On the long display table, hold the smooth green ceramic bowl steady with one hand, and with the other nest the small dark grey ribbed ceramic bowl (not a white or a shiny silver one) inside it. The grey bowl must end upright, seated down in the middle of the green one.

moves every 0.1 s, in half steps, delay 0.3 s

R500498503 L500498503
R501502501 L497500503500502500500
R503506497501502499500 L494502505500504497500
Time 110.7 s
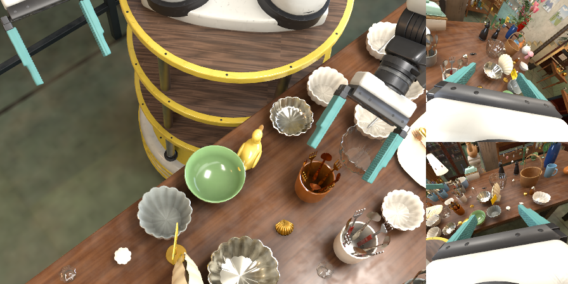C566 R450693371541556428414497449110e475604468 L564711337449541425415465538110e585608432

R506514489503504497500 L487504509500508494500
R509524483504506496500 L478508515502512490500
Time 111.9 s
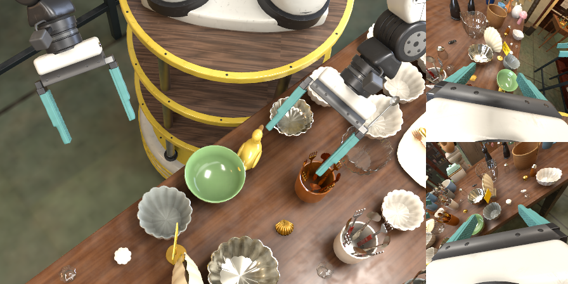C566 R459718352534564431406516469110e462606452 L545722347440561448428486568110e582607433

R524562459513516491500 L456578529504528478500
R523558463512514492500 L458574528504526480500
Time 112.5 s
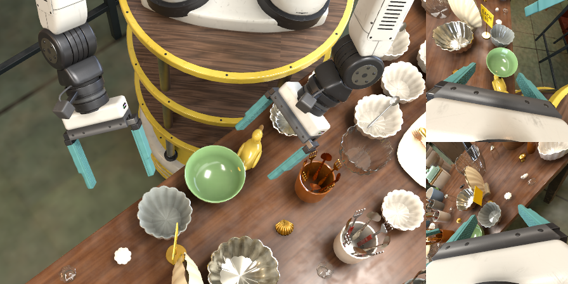C566 R467740338530571436405530490110e451615428 L530745356443576470451498587110e580613414

R503506497 L493510507
R503502500
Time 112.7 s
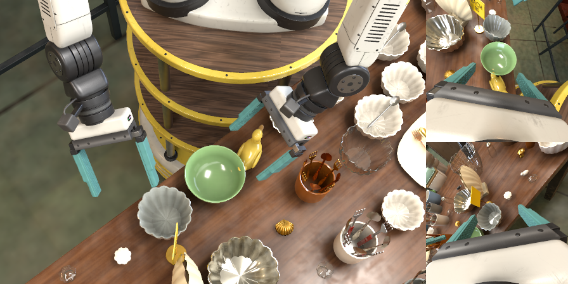C566 R468743335529572437405531493110e450618423 L528750358444579474456499590110e579615408

L501500501
hold
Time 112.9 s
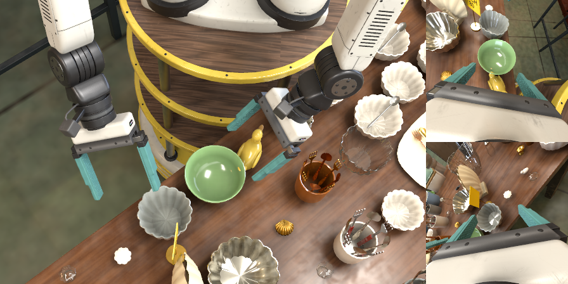C566 R469745334528573437406533495110e450619420 L526753359445580476459500591110e578617406

hold
hold
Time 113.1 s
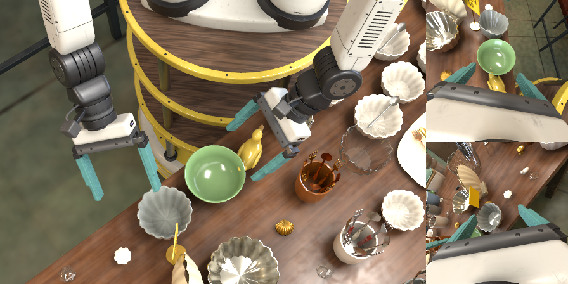C566 R469745334528573437406533495110e450619420 L526753359445580476459500591110e578617405

hold
R500496503 L500498503
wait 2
R501500501 L501500501500500497500
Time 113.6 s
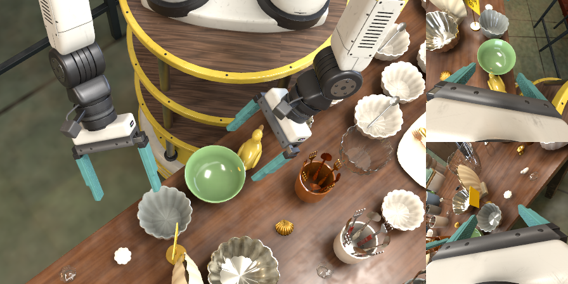C566 R469745334528573437406533495110e450619420 L526753359445580476459500591110e578617405

R504506499 L499506501502498496500
R507514496 L494514500503496494500
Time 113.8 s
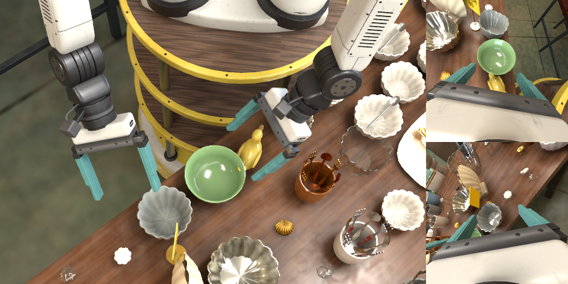C566 R469745334528573437406533495110e450619420 L526753359445580476459500591110e578617405

R510530488 L490528495506492489500
R515542481 L486540494508488485500
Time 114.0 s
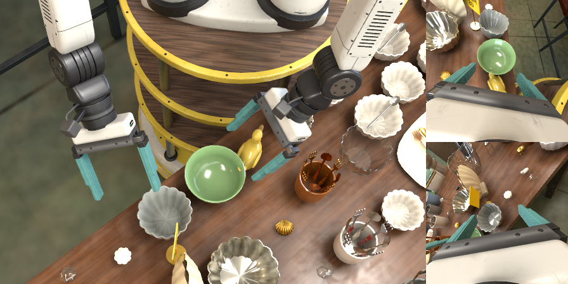C566 R469745334528573437406533495110e450619420 L526753359446580476459500591110e578617405

R516544479 L483546494505490487500
R515540484 L483548494503494492500
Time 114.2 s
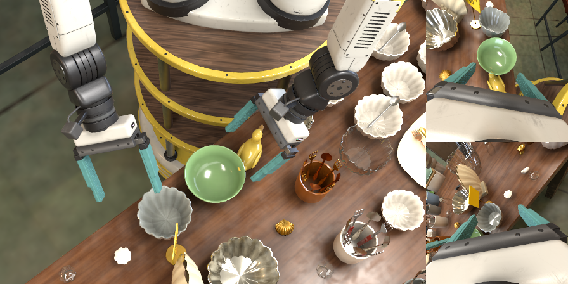C566 R470747333528573437406533495110e450620418 L526755359448582476458500591110e577617404

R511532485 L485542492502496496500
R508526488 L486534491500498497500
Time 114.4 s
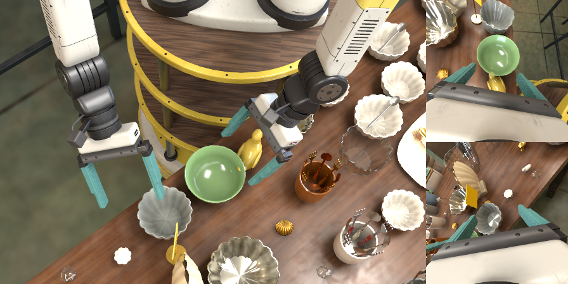C566 R472752331529572437406533495110e450623412 L524759358454586476454500589110e573619401

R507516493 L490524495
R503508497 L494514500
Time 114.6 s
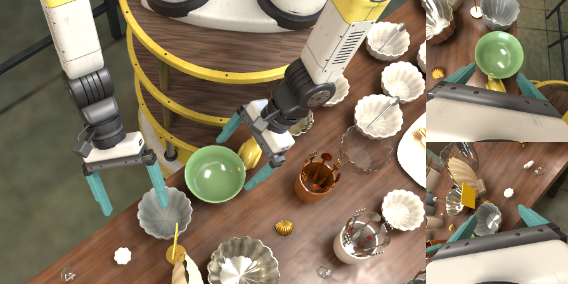C566 R473755329529573437406533495110e451626407 L523763357457587477452500588110e567622396

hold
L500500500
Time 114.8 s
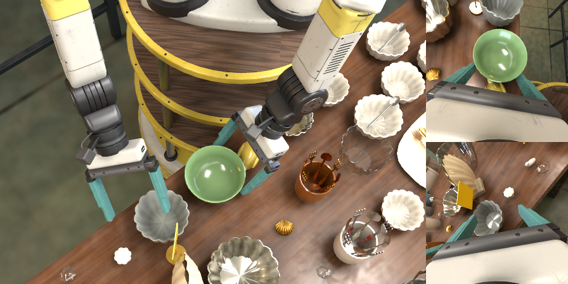C566 R474760327529573437406533495110e451629403 L520769356458588477451500587110e563624392

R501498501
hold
